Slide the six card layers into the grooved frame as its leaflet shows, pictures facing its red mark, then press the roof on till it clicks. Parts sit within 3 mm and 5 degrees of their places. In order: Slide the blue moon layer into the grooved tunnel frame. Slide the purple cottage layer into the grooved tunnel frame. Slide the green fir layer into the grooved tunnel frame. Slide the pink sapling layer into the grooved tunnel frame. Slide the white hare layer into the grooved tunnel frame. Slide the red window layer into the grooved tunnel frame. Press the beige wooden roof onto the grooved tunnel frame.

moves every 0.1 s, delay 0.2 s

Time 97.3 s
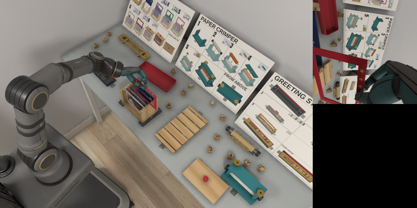C558 R483712405559559444573492568000t513534604i514546605m506537560e409647348

R481507505
R491505502
hold
hold
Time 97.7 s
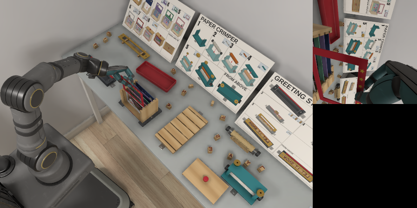C558 R473714407560558445572489568000t513534604i514546605m506537560e408647350

hold
R501500500
hold
hold
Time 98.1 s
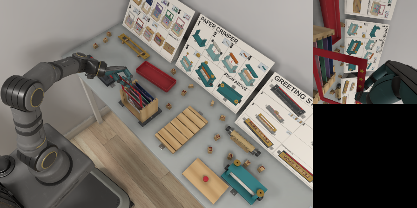C558 R472715407560558445573489568000t513534604i514546605m506537560e408647350

R501500500
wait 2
R501502500
R501504499500501500500
R501505499
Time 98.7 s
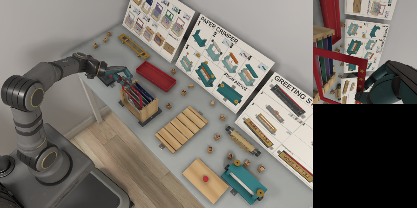C558 R472715407560558445573489568000t513534604i514546605m506537560e408647350

R501504499
R500504499499500501500
R500506500e505501501
R500506501
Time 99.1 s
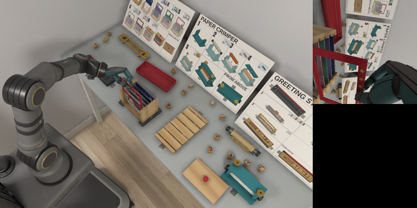C558 R472717407560558444573490567000t513534604i514546605m506537560e409647351

R500505501
R500504500502500501500
R501503499503500502500
R502503498
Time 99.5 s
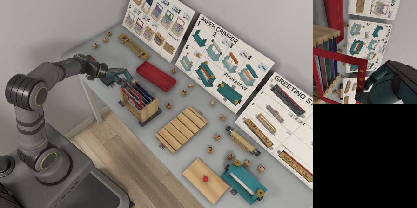C558 R472719407559558444573490568000t513534604i514546605m506537560e410648351

hold
hold
hold
hold
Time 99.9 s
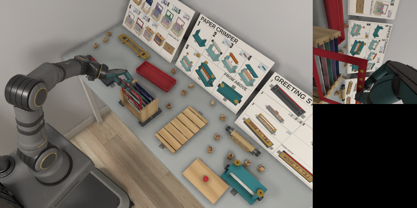C558 R472719407558560445573490567000t513534604i514546605m506537560e410648351

R501503500
R501508499501500501500
R501516498
R501523498
R501532499501500500500
R501538500
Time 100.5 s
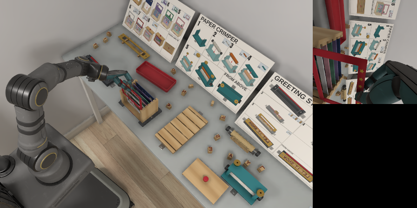C558 R472723407558561446573490567000t513534604i514546605m506537560e411648352

R501540500
R501537499
R501530499
R500522500t501502500m500500499
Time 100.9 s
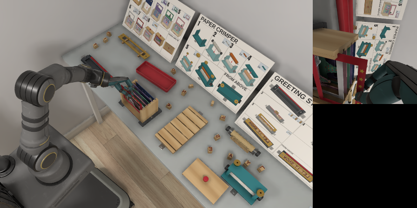C558 R472735407558561446574490567000t513534604i514546605m506537560e415652359

R500513500t500501500i500499500
Rt500499500i500501500m500500501
R501499500t500498500i500501500m500500501
R502494500t500498500i500502500
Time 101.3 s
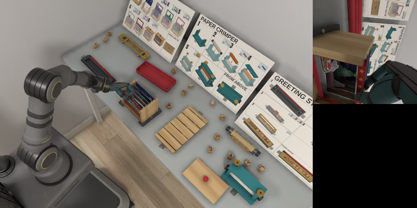C558 R472742407558561446573490567000t513534604i514546605m506537559e417655363

Rt500497500i500503500
Rt500497500
Rt500497500i499502500m500500501
Ri499502500m500500502
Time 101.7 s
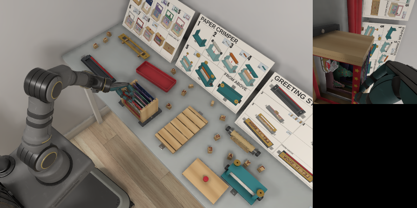C558 R472741407558561446573490567000t512531604i514548605m506537560e416654362

R500499500
Ri500501500
R500496500
R501490500
R505483496500501500500t500494500i499506500
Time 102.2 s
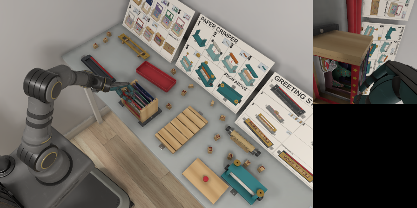C558 R472741407558561446573490567002t512529604i513550605m506537562e416654362

R512477488t500488500i499511500
R524478476499503501500t501488500i500512500
R536485464499504501500i500508500
R544494455499506502500t500496500
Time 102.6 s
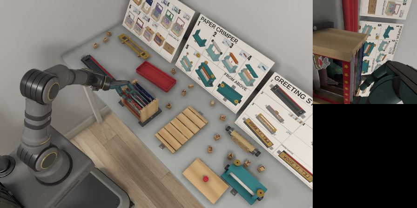C558 R474735405558561446574490567014t512521604i512558605m506537562e415651357

R548498452499506502500
R549500450499507502500
R549500451499506502500
R549500450500506502500
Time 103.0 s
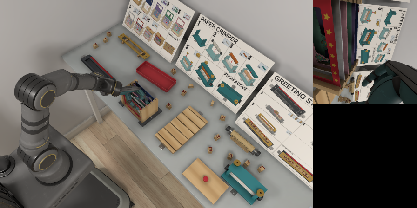C558 R489733390553562441578492562022t513516604i513563605m506537562e416649351

R549499450500506502500
R549500450500506502500
R549500450499506502500
R549500451499506501500
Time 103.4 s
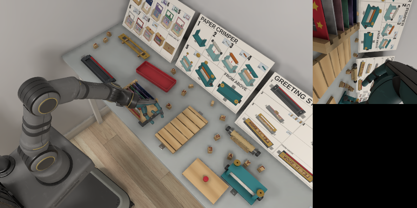C558 R505733373546562437583494556022t513515604i513564605m506537562e421649348

R549499451499506501500
R549500451499506501500
R549502450499506502500
R548506450499505502500e531516492
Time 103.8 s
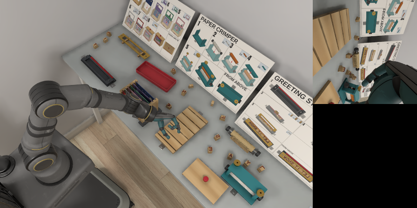C558 R522733356540563433587497549022t513515604i513564605m506537562e428652347

R548510451500505501500
R547515452500504501500
R546520454500504501500
R540529460500503501500
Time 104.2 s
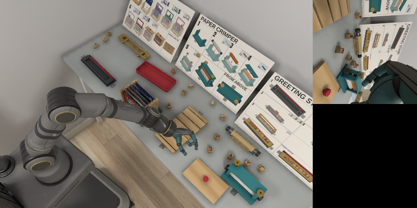C558 R538735339534563430590499543022t513515604i513564605m506537562e439659344

R530538470
R519540481
R509534491
R504522498
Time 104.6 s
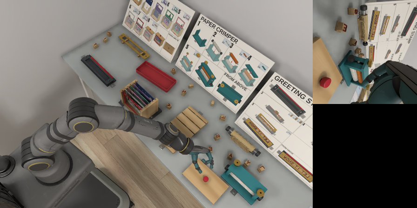C558 R551745326531563429592501540022t513515604i513564605m506537562e450669343

R501511500
hold
R500501501
hold
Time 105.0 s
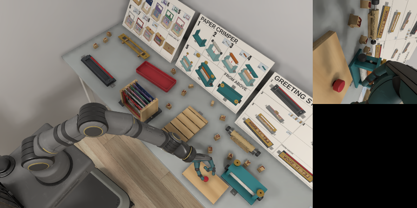C558 R552753324531563429592500540022t513515604i513564605m506537562e452673343

hold
hold
hold
R499499500
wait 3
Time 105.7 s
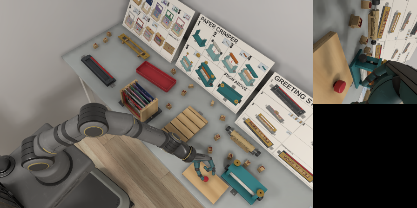C558 R552753325531563429591500540022t513515604i513564605m506537562e452673343

R500502501
R500505501
R499512501
R499517501
R499520501
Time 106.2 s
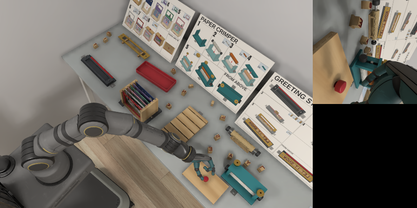C558 R552754325531563429591500540022t513515604i513564605m506537562e453674343

R500520501499499500500
R500517500
R500512500
R500506500
